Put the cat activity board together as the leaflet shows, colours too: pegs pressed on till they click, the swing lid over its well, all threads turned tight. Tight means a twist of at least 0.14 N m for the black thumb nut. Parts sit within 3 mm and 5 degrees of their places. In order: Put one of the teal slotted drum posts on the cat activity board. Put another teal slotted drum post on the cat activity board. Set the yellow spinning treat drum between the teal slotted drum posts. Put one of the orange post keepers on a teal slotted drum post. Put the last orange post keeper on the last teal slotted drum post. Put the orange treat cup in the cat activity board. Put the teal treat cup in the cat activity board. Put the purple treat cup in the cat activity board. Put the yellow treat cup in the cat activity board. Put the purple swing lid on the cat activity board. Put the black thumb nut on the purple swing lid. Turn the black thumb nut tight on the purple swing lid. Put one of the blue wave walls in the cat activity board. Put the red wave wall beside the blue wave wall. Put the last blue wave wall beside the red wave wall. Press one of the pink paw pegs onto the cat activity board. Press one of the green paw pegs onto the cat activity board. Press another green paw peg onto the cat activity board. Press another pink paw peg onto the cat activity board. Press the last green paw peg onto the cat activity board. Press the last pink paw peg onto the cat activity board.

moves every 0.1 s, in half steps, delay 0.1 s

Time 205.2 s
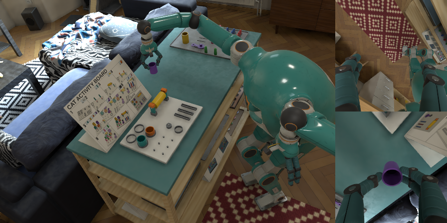C546 R447746571499600500404499471036t500474645i512526646m488528647e511706605 L572730389500600500472500596126t500575645i512426647m488426647e633707364

hold
R499492498
R498484492
R494478474
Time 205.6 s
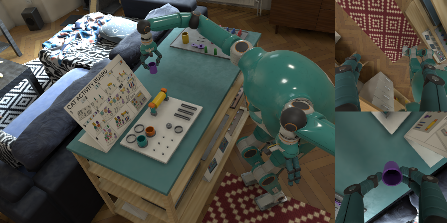C546 R447745570499600500404499471036t500474645i512526646m488528647e511706605 L572730389500600500472500596126t500575645i512426647m488426647e633707363

R491478453
R485484427500498500500
R480492408
R477498393500498500500
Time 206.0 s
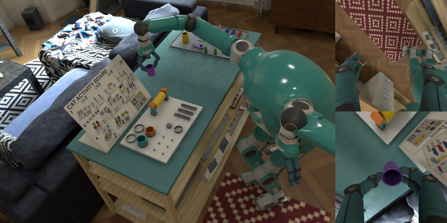C546 R443741555499600500405499470036t500474645i512526646m488528647e502706596 L572730389500600500472500596126t500575645i512426647m488426647e633707363

R476500387
R475500385500498500500e453498421
R475500383e455494411
R475498383499498503500t500511497i500489497m500488497e459496406
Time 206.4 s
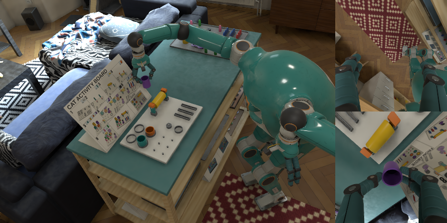C546 R439741534499600500405499469036t500474645i512526646m488528647e494707583 L572730389500600500472500596126t500575645i512426647m488426647e633707363

R476502383e466496403
R476504383498496501500
R475508385
R477518389
